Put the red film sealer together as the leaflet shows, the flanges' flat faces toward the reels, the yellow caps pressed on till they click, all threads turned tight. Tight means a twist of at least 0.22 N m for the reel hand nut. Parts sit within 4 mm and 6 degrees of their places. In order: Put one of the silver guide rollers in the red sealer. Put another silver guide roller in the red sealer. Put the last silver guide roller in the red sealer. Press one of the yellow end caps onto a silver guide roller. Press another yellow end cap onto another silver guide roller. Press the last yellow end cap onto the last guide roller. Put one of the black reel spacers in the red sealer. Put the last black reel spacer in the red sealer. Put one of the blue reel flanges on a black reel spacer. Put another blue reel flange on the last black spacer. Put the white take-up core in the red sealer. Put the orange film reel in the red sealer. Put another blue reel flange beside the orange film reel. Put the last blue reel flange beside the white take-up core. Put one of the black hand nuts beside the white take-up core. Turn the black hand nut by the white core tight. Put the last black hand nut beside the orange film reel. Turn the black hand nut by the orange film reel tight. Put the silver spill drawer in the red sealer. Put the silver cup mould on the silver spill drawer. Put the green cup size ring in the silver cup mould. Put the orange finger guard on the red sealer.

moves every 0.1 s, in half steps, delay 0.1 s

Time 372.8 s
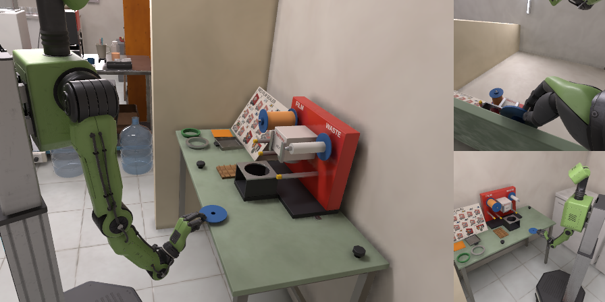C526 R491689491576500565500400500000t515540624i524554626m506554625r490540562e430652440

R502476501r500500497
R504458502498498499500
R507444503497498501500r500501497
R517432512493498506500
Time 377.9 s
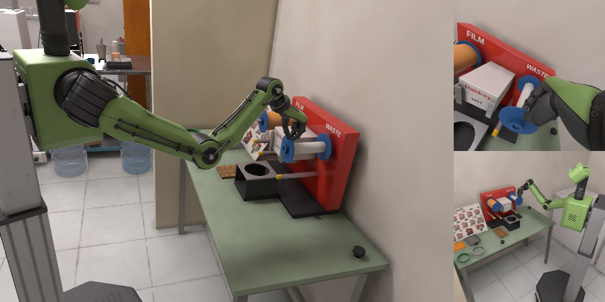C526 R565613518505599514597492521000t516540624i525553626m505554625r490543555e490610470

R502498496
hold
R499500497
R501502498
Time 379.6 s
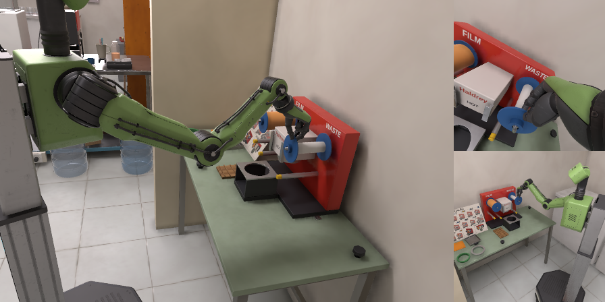C526 R568613518505599513597492521000t515539624i525552625m506554625r490543555e491608471

Rt501504499i499497499m500498499
Rt500499500i500501500m500501500
Rt500498500i501502500m500502500
Rt500497500i500503500m500503500
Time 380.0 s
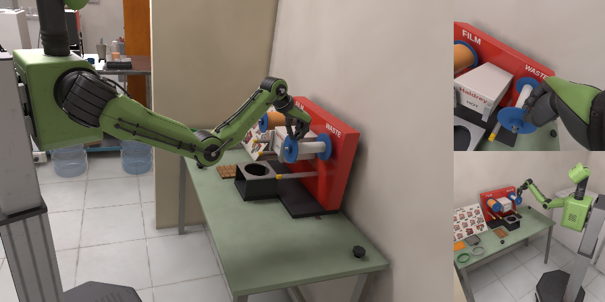C526 R568613518505599513597492521003t515537624i525554625m506556625r490543555e491608471

Rt500496500i500504500m500504500
Rt500495500i500507500m500506500r500498504
Ri499506500r500499505
Rr500499505
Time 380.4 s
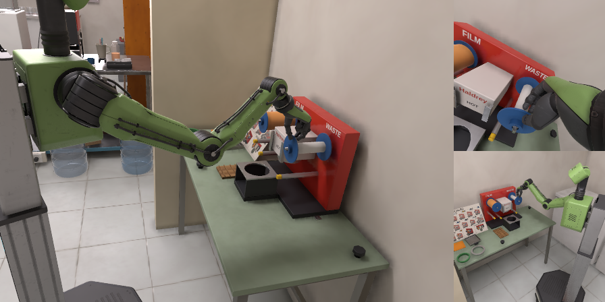C526 R568613518505599513597492521014t515532624i525561625m506561625r490542559e491608471

Rr500499506
hold
R498492499r500499504
R497480497
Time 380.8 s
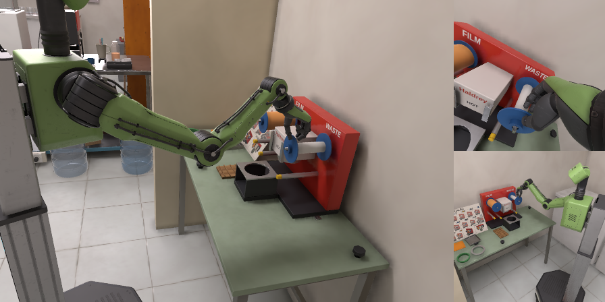C526 R568613518505599513597492521016t515532624i524562625m506562625r490540565e491607471

R498466495
R498460486499504502500
R496470461500512504500
R495490434500520504500
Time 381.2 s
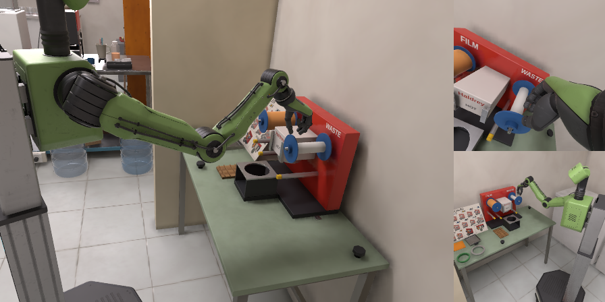C526 R567605514505599513598493517016t515532624i524562625m506562625r490540566e494605470

R497524420498526504500
R499546419498526504500
R502552433496518498500
R505544450496510494500
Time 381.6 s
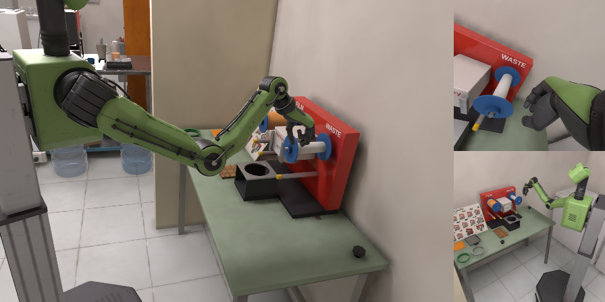C526 R567613498506599511600494500016t515532624i524562625m506562625r490540566e493613458

R503526473
R501508492
hold
R500500500500500500500
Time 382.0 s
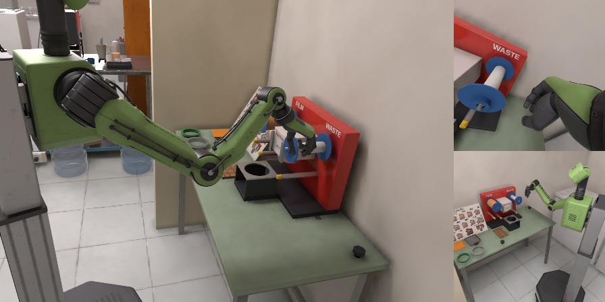C526 R568616494508599510600492498016t515532624i524562625m506562625r490540566e492615455

hold
Rt500495501i500506502m500497498
Rt500482503i498521503m499486485
Rt500468501i497532501m499480467
R500500500t500465498i494533497m500489460
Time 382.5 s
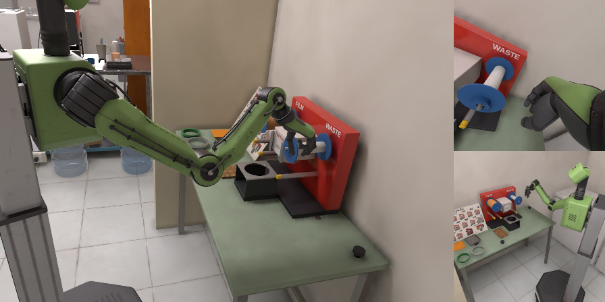C526 R568616494508599510600492498030t515520627i523577628m505551614r490540566e492615455

Rt500474496i494522495m501498470
Ri495510497m501500484
Rm501499493
hold
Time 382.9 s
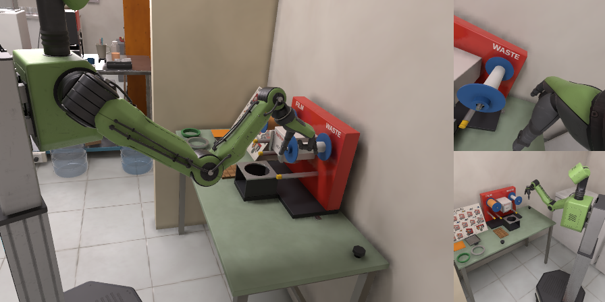C526 R568616494508599510600492498071t515488623i516605624m506544576r490540566e492615455

Rm500500499 B501500500
B508500496
B520500489
B534499481
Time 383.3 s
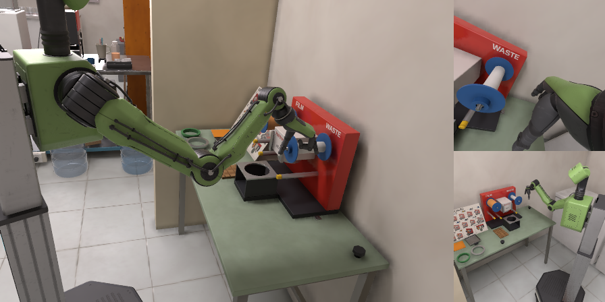C526 R569616494508599510600492497072t515487623i515605624m506543574r490540566e495615456

B546499475
B555499471
B560498469
R501500498 B560498467
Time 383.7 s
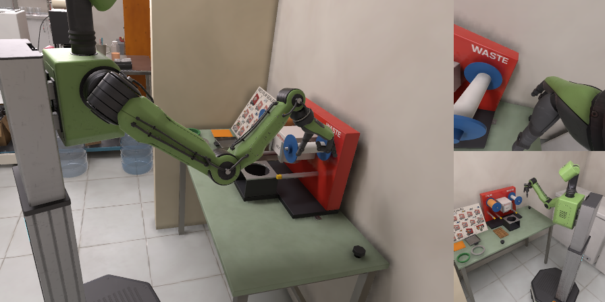C526 R589616492509599509599492489072t515487623i515605624m506543574r490540566e512615459

B556498470
R499500497500500500500 B549499475
B539499480
B525500486
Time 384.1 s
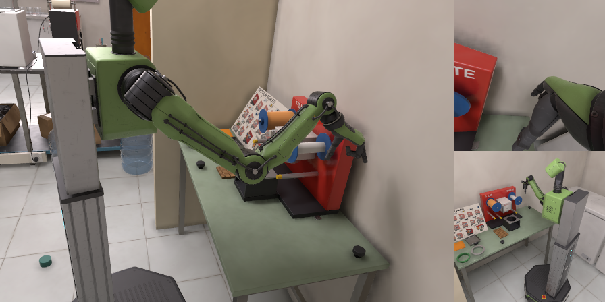C526 R610617487509599508598492481072t515487623i515605624m506543574r490540566e529615462

R494494499 B511500494
hold
hold
hold
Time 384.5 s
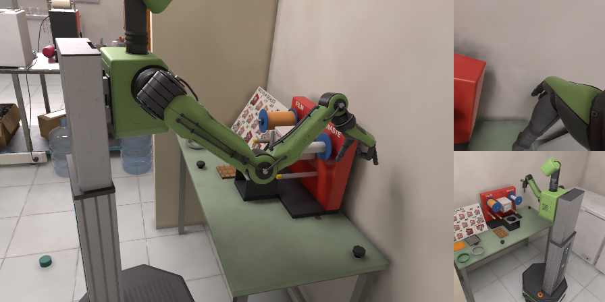C526 R613617486510599508597492479072t515487623i515605624m506543574r490540566e531615462

hold
R508534477497506503500t500503501i499497501
R511564450493510506500t500512502i499489502
R517586433493512506500t500511501i500489501
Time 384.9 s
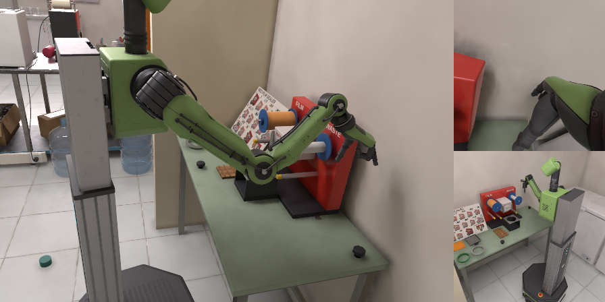C526 R614621483508599506597493477069t515489624i515603624m506543574r490540566e530617459

R522598427491512505500t500512500i500488500
R525608426491510505500t500509500i500490500
R523608429493508506500t500504500i500499500
R521610435494506504500t500506500i500494500m500500499r500500499
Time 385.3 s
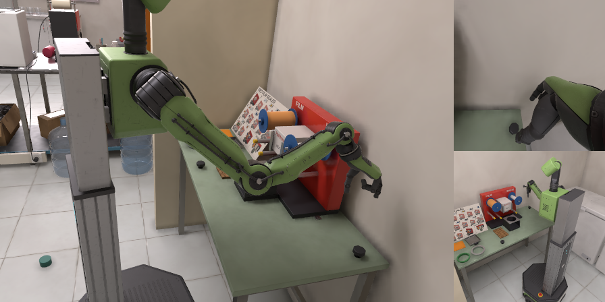C526 R619643467504600500595496469045t515505625i515587626m506543574r490540566e527620451

R518612440494502504500t500502500i500498500m500501500r499500500
R515602452497500503500t500504500i500496500r500500501
R510580467t500503500i500497500r500500501
R505554480500498500500t501509500i501490500m500500498r500500498
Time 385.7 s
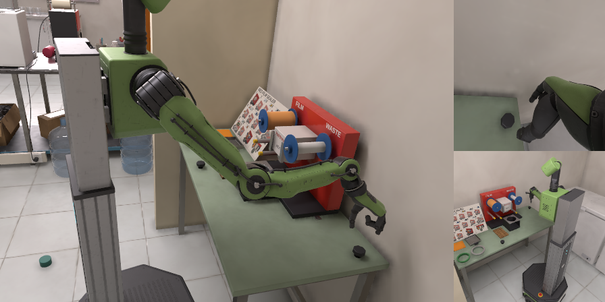C526 R622666455500600497595499468041t515509625i515584626m506544574r490540566e526621449

R500530489t500501500i500498500m500499500r500500499
Ri500503500
R498502499500500500500m500500501r500500501
hold
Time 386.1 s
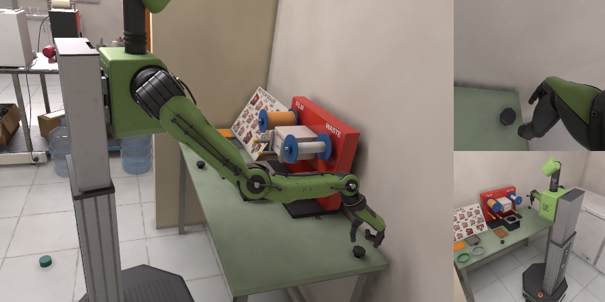C526 R622672453500600496595498468037t515511625i515582626m506543574r490540565e526621449

hold
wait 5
R504518515502496501500
R509538528504494500500
R509544528506494501500
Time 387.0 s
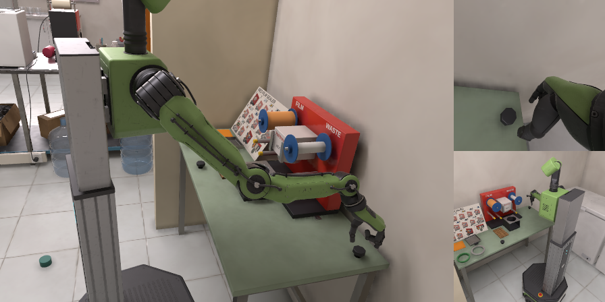C526 R623675455500600497595499470038t515510625i515583626m506544574r490540566e527620452

R506540520504494500500
R502532510
R498528504500496500500
R499522502500496500500
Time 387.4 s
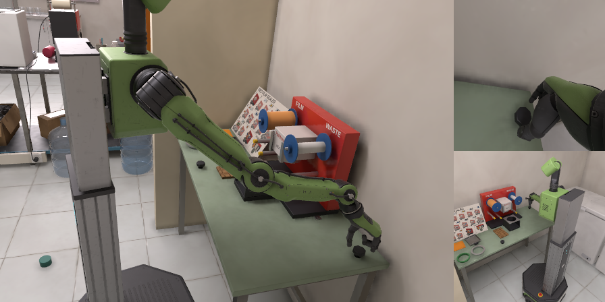C526 R624683459500600500596500473038t515510625i515583626m506544574r490540566e529618456

R499518502
hold
hold
hold
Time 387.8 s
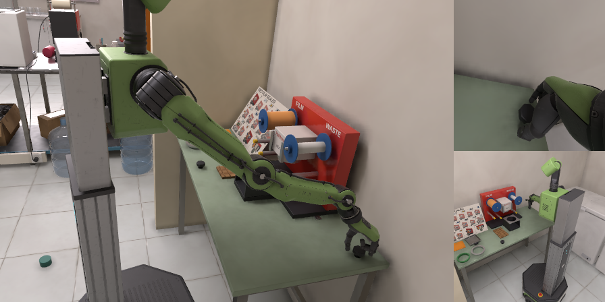C526 R624686459500600500597500475038t515510625i515583626m506544574r490540566e530617457

R500500500
hold
Rt500505500i500496500
hold
Rt500505500i500496500
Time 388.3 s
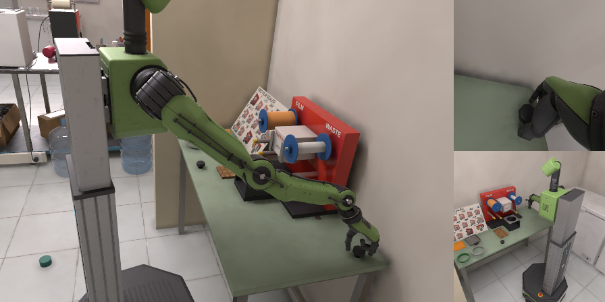C526 R624686459500600500597500475033t515514625i515580626m506544574r490540566e530617457

Rt500504500i500495500
Rt500504500i500495500
Rt500504500i500494500
Rt500504500i500494500
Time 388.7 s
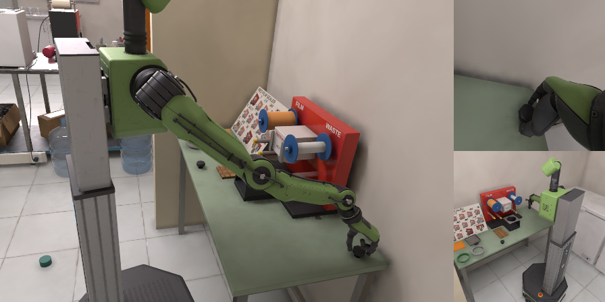C526 R624686459500600500597500475026t515518625i515574626m506544574r490540566e530617457

Rt500504500i500494500
Rt500503499i500496499
Rt501511498i501489498m500500498r500500498
Rt501518496i502482495m500500497r500500497
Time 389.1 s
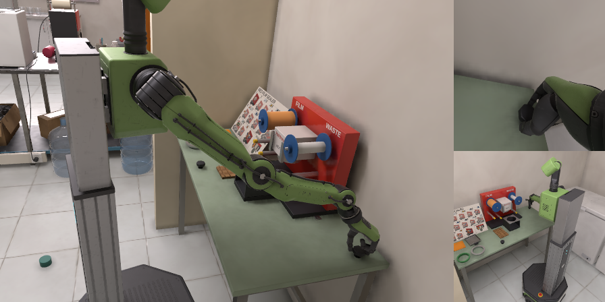C526 R624686459500600500597500475023t515520624i515572626m506544574r490540565e530617457

Rt501521495i502480494m500500497r500500497
Rt502522495i503479494m500500497r500500497
Ri503480495m500500497r500500497
Rt501522495m500500497r500500497
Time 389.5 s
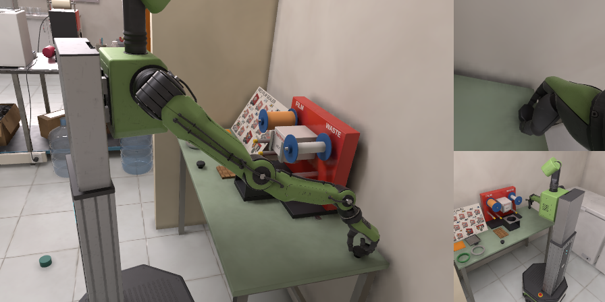C526 R624686459500600500597500475022t515520624i515571625m506544569r490540561e530617457

Rm500500497r500501497
hold
R500498500m500500497r500501497
R500490500
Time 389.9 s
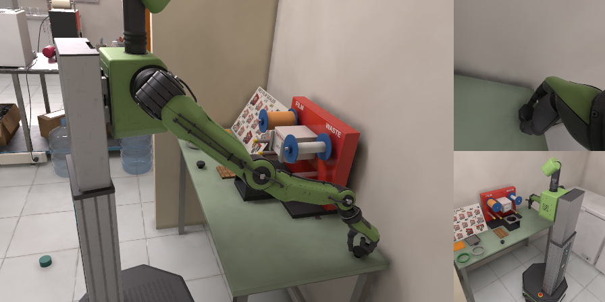C526 R624686459500600500597500475022t515521624i515571625m506544566r490541558e530617457

R500478500498500499500t502521495m500500497r500501498
R499462502495496496500
R494456504493492492500
R483470508489478482500m500501499r500501500
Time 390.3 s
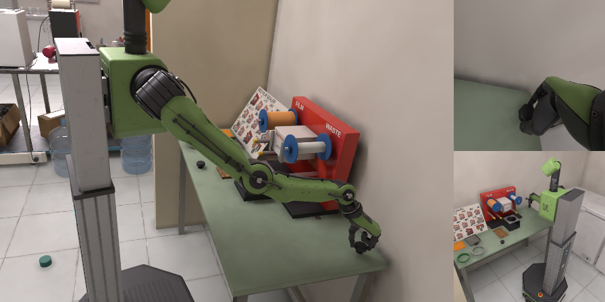C526 R624679459503600497597496478022t515521624i515571625m506544563r490542556e526621453

R474488508484464468500
R466492507482460463500
R463484503482458463500
R463470505479460464500
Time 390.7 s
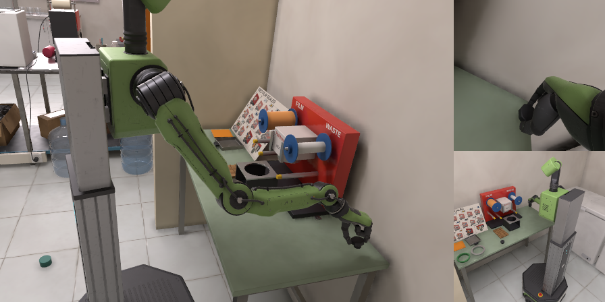C526 R618675460530595488595470508022t515521624i515571625m506545563r490543556e510634441

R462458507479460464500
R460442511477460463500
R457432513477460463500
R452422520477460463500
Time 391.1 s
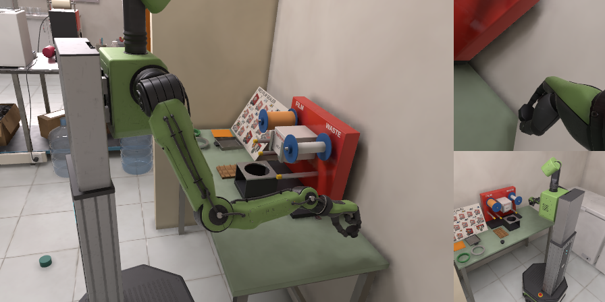C526 R611662462559580486577451541022t515521624i515571625m506545563r490543556e497636427

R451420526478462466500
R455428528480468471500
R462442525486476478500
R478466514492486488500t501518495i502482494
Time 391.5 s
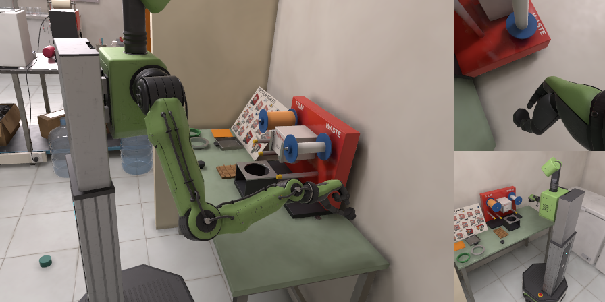C526 R602646468577563492552445565000t516538621i517554621m506545562r490543556e491632415

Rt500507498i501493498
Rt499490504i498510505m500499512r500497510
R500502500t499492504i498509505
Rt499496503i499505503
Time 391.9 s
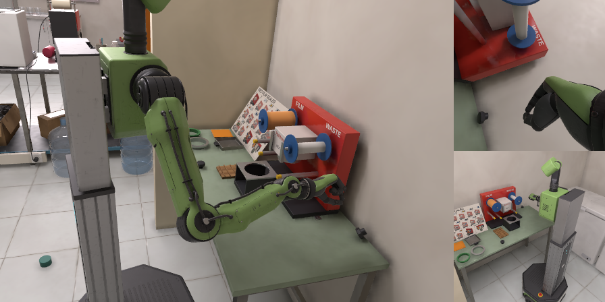C526 R601644468578562493550445567003t516534623i516559625m507543572r490540564e491631414

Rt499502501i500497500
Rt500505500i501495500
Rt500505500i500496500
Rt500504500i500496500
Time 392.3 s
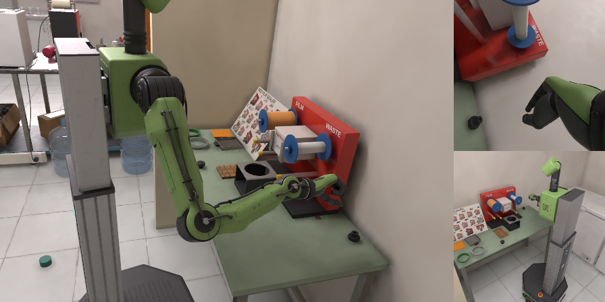C526 R601644468578562493550445567000t515537624i516556625m506544574r490540566e491631414

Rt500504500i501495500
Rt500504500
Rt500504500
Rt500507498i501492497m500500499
